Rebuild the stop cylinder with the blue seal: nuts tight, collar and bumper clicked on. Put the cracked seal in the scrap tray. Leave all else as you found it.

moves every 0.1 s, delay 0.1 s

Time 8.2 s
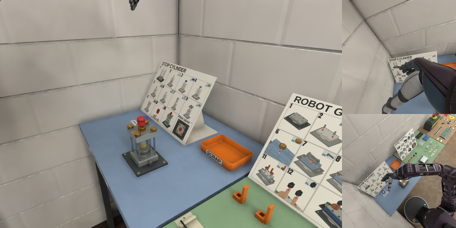C526 R455485444445547569582546534080t513490603i518589604m503590605r489590602l476588586e442469342

R495488511522524566500e513513486
R504490505520525572500
R513495499518526577500
R521503494515526579500
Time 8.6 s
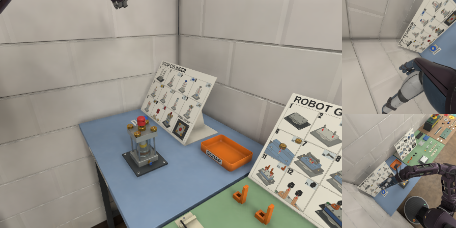C526 R454478450463477590528589535080t513490603i518589604m503590605r489590602l476588586e447474337

R526513489514526581500
R529524485513527581500
R529535480512527581500e509516484
R527545476511528580500
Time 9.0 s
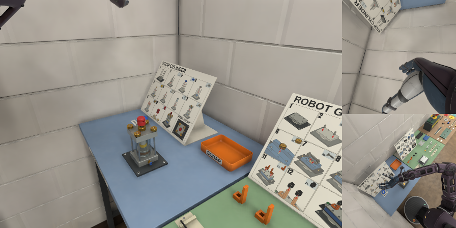C526 R467481445539460583450566556080t513490603i518589604m503590605r489590602l476588586e451480331

R521552472511529577500e507515484
R515559468511531575500e507515484
R508562464510533570500e505514484
R500562462508534564500e504513485
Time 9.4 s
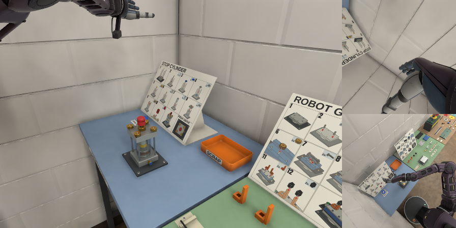C526 R478504434581522554446491584080t513490603i518589604m503590605r489590602l476588586e455487324

R493560461507535558500e503512486
R488556461505536552500e502510489
R485552460503536546500e502511489
R482546461501534539500e501510489
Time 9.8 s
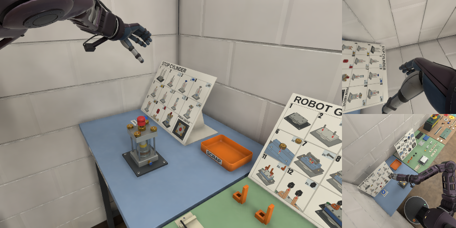C526 R476530417557579524512463592080t513490603i518589604m503590605r489590602l476588586e456492319

R481540463500532533500e501509490
R481533467499528527500
R482526471498525521500
R484521475497521517500
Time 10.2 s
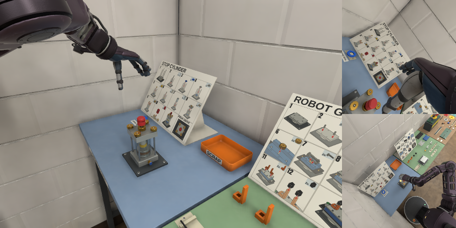C526 R468547401520598507564481574080t513490603i518589604m503590605r489590602l476588586e457496314

R487515480497517513500
R490510486497512509500
R494506492498507505500
hold
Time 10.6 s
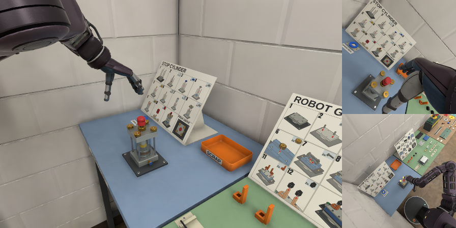C526 R463554392502600501583498556080t513490603i518589604m503590605r489590602l476588586e457498312

hold
hold
R498499501
hold
R499497501
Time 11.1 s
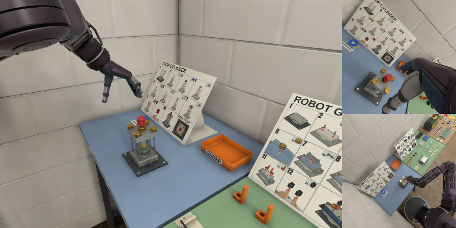C526 R462555391500600500584500554080t513490603i518589604m503590605r489590602l476588586e457498312

R499493501e500494500
R499491501e500491500
hold
hold
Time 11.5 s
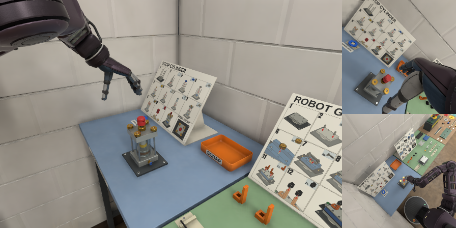C526 R462553391500600500584500554080t513490603i518589604m503590605r489590602l476588586e457496313

hold
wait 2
Rr500499500
Ri501500500m501500500r500483501l501493503
Ri502500500r501456489l503469505
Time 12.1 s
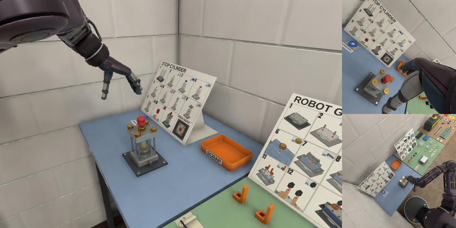C526 R462553391500600500584500554080t513490603i518589604m503590605r489590602l476588586e457496313

Rm502500500r502447464l506449489
Rr502463455l505454465
Rr501487465l504476460
Rl501496475
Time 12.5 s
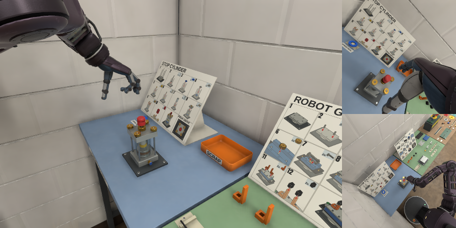C526 R462553391500600500584500554080t513490603i520589604m505590605r491535571l481537577e457496313

Rr500500496l500501491
R499500500r500500498
R499504500r500500499e500505499
R499510500l500500499e500510499
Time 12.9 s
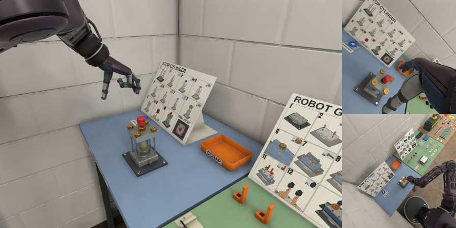C526 R462553391500600500584500554080t513489603i520589604m505590605r491534556l482533551e457496312

R499513501e500513500
R499509501e499510500
hold
hold
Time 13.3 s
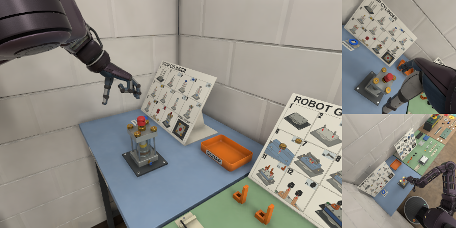C526 R462557391500600500584500554080t513489603i520589604m505590605r491534555l482533550e457500313

hold
hold
R500501501t500501500i500499500m500499500
R505507504t500512501i500485501m500488500
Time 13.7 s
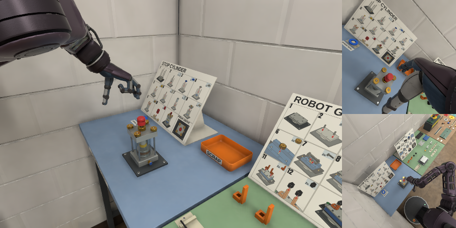C526 R462557391500600500584500554080t513489603i520589604m505590605r491534555l482533550e457500312

R513515508
R522524514t500514501i500487500m500488500
R527529516t500512500i500489500m500488500
R525527515t500506500i500495500m500489500
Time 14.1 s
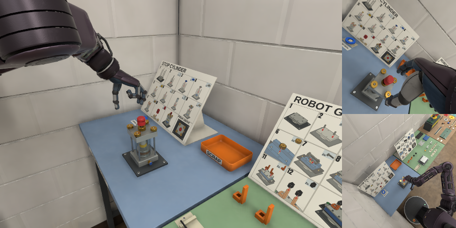C526 R468564394499600500584501554059t513503605i520573605m505577605r491534555l482533550e459503315

R518520511500499499500t500506500i500495500m500495500
R509510506t500501500i500499500
Rt500514499i500493500m500495499r500500499l500500499
Rt500503500i500499500m500498500r501500500l501500500
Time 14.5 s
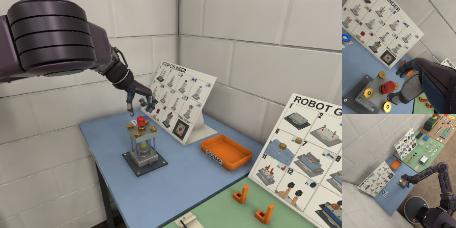C526 R475571398500600499583500555046t513510605i520567605m505569605r491534555l482533550e461508320

R499500500t501518497i500491499m500490498r500500499l500500499
Rt500496500i500502500m500501500r500500501l500500501
R499504501
R499511501
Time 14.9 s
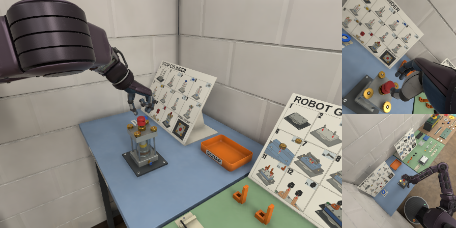C526 R475571398500600500584500555031t513519604i520563605m505564604r492534555l482533550e461508320

R499517501e502506504
R499519500
R499515500501501500500
hold
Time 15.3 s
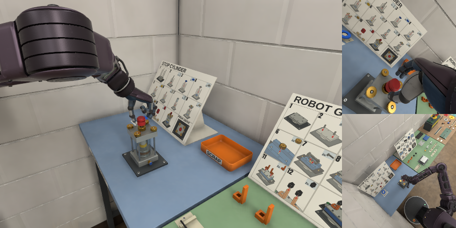C526 R475577398500600500584500555041t513513604i520566605m505567605r492534556l482533550e462510321

R499501501500500500500
hold
hold
hold
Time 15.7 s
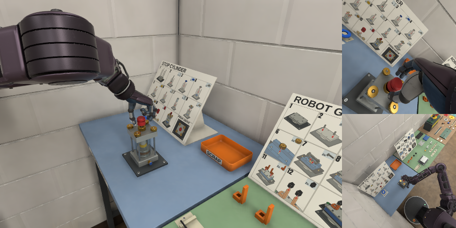C526 R475579398500600500584500555041t513512604i520566605m505567605r492534556l482533550e462512321

hold
hold
R498499501
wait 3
Rt500505500i500495500m500496500
hold
Rt500505500i500495500m500496500
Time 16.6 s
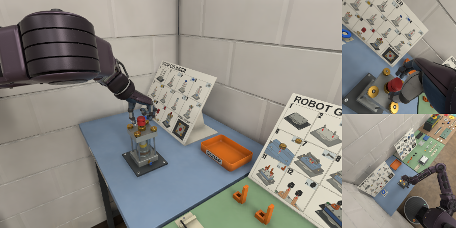C526 R475578398500600500584500555040t513513604i520565605m505566605r492534556l482533550e462512321

Rt500504500i500495500m500496500
Rt500504500i500495500m500496500
Ri500495500m500496500
Rt500499500i500495500m500496500
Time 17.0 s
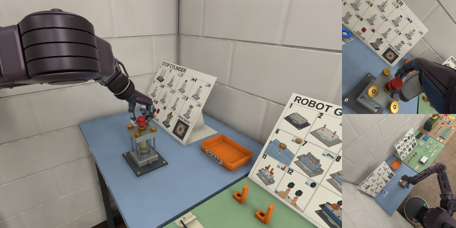C526 R475578398500600500584500555029t513518604i520558605m505561605r492534556l482533550e462512321

Ri500495500m500496500
Ri500494500m500496501
Ri500499500m500496501
Rm500495500
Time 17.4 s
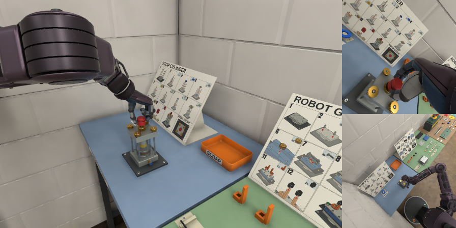C526 R475578398500600500584500555025t513517605i520554606m505556605r492534556l482533550e462512321

Rm500494500
Rt500502500i500498499m500499499
Rt501513498i499493498m500495497r500500499l500500499
Rt502523494i499489496m499491495r500500497l501500498
R498499500t502525493i498488496m499489495
